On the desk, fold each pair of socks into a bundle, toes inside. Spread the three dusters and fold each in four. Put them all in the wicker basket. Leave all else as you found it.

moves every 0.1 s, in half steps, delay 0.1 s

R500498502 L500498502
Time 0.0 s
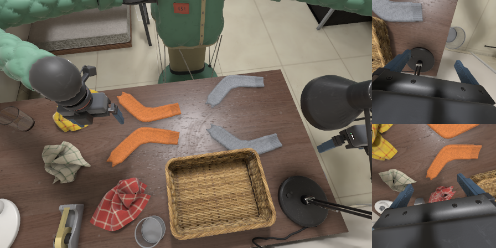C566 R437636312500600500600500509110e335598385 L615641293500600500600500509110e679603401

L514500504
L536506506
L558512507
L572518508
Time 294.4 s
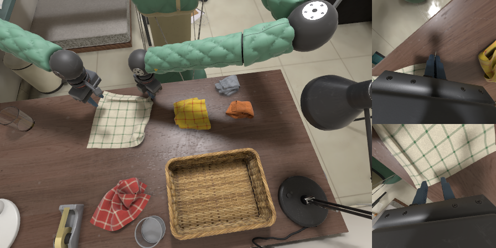C566 R412670349500600501457501410034e304583404 L462686367500600500577500436003e580589361

R542488448500536500497e543496438
R548490445500538500500e552498433
R551488443498536500500
R552492450498536500500
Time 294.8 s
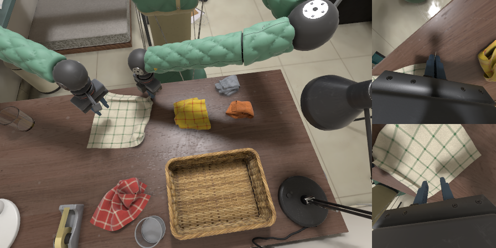C566 R421669337500600500434500424031e314582392 L462686367500600500577500436003e580589361

R554488454500536500500
R555494460500538500500
R557496462500538500496
R556500466498536500500
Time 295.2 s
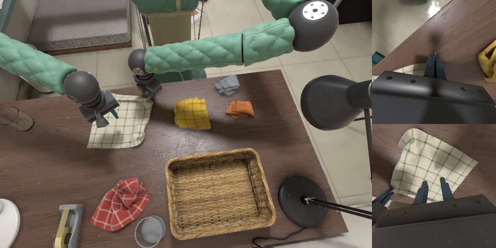C566 R432667327500600500416501445031e324582381 L462686367500600500577500436003e580589361

R557506472498534502495
R561512477500534500500e558510450
R563518479500534500500e558512452
R560524485498532500500e557520456
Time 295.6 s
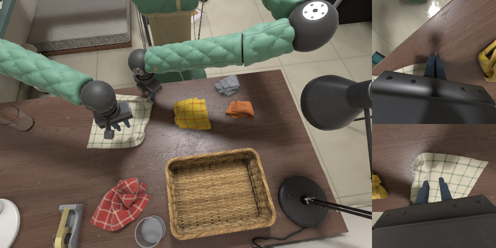C566 R444670321500600501405500468026e335583372 L462686367500600500577500436003e580589361

R558526488498530500500e557524458
R547520491500524500500e548520467
R537514496500518500500
R522508500500510500500
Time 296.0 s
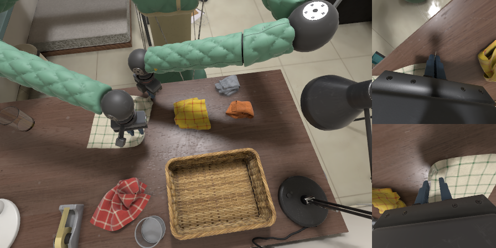C566 R455675318500600500401500488026e344586365 L462686367500600500577500436003e580589361

hold
hold
hold
hold
R502498500
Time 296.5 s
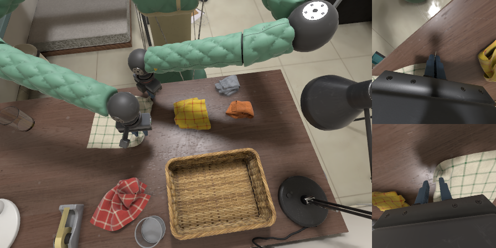C566 R457676318500600500400500491026e345587365 L462686367500600500577500436003e580589361

R500498500
hold
hold
hold
R502500504500508500497
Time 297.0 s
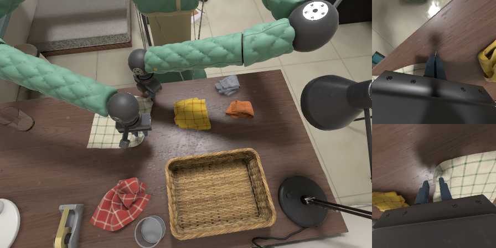C566 R457676317500600500400500491026e345587365 L462686367500600500577500436003e580589361

R503504508500514500496
R505510511498520500500
R505512511498524500500
R503516508500526500500
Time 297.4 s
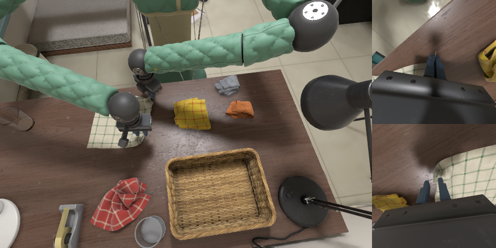C566 R457678319500600500400501502022e344588365 L462686367500600500577500436003e580589361

R503520506500522500500
R502522504500514500500
R502520502
R502516502
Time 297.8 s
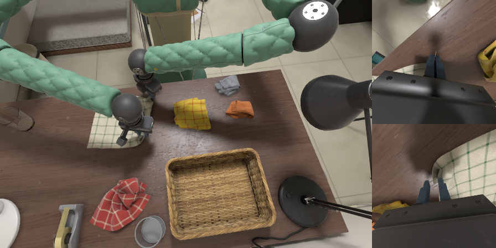C566 R457683319501600500401501516022e345591365 L462686367500600500577500436003e580589361

R502512502e515508492
R500506502
R502500502
hold
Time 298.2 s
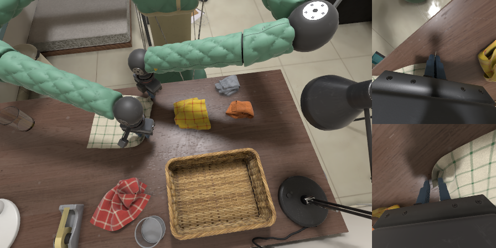C566 R457685319501600500401501516022e345591364 L462686367500600500577500436003e580589361

hold
hold
R500496502500500502494
hold
R502496502500500500500
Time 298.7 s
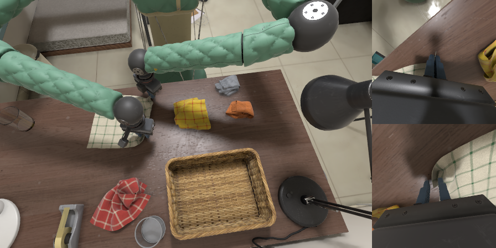C566 R457686319500600500401500516016e346591364 L462686367500600500577500436003e580589361

hold
hold
R502498502500500500495
hold
R502496502500500500497
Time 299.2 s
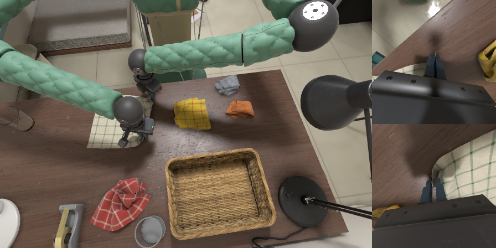C566 R457686320500600500401500516011e346591364 L462686367500600500577500436003e580589361

hold
hold
hold
R502498502500500500495
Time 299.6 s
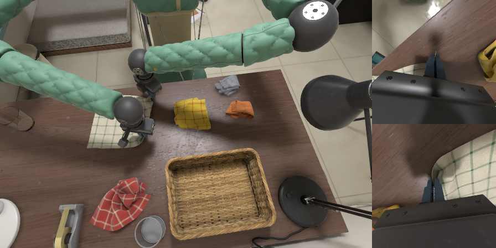C566 R458685320500600500401500516005e345591364 L462686367500600500577500436003e580589361

hold
hold
hold
R502492498500506502500 L502494502
R506486497500514502500 L502490502
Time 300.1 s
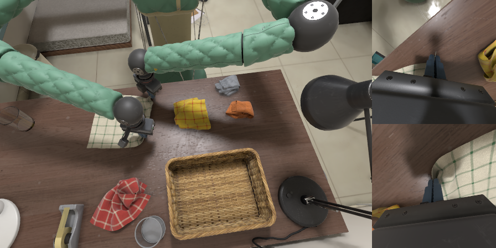C566 R458686320500600500401500516002e346591364 L462686367500600500577500436003e580589361

R509480495500522500500 L502486502
R511478493500528500500 L502486502
R511478489500530500500 L502484502
R513478487500532500500 L502484502
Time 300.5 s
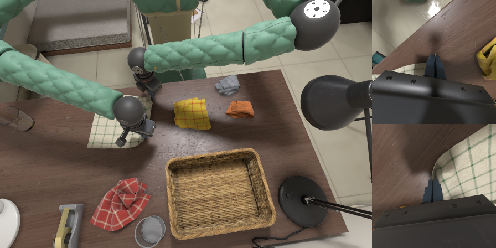C566 R459682318500600500405500533002e347591363 L462684367500600500577500436003e581587361

R514480485498534500500 L502482502
R513484487498534500500 L504482502
R515488488500534500500e524502487 L504482502
R516488486500534500500 L504482502
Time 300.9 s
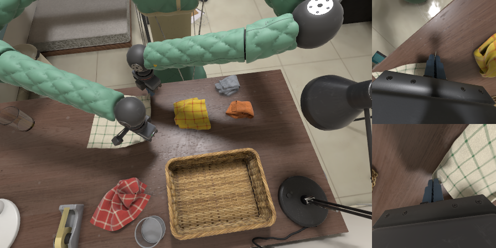C566 R462679315501600500416501555002e350590362 L462681367500600500577500436003e581585361

R516488486500534502500 L504484500
R514492485500534502500 L502488500
R513496487500534500500 L502492502
R513498487500534500500 L504496502
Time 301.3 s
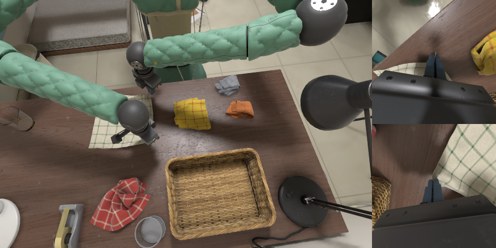C566 R465678311500600500433500574002e353590360 L462678367500600500577500436003e582584361

R511502489498532500500 L506500503
R511508491498532500500 L506504503
R507514495500530500500e517516492 L504510502
R504516496500526500500e517514492 L502514502
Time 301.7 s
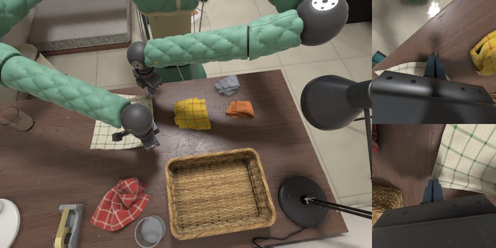C566 R467679309500600500452500588002e355592359 L463679367500600500577500436003e582585361

R502520498500518500500e515518494 L502520500
R502522500500512500500e515520494 L502522500
R502522500500508500500 L502522500
R502518500500506500500 L502520500
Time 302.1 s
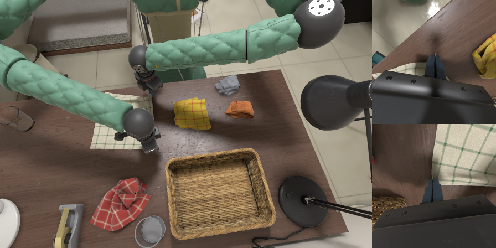C566 R467684308500600500463500593002e356594358 L463684367500600500577500436003e582588361

R502508502498504500500 L500510500
hold
hold
hold
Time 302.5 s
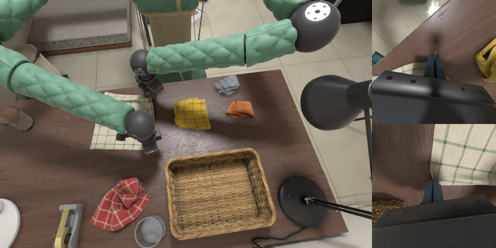C566 R467686308500600499465501594002e356595358 L463686367500600500577500436003e582589361

L502496502
hold
L502488502
L504480502
L508474503e506484501
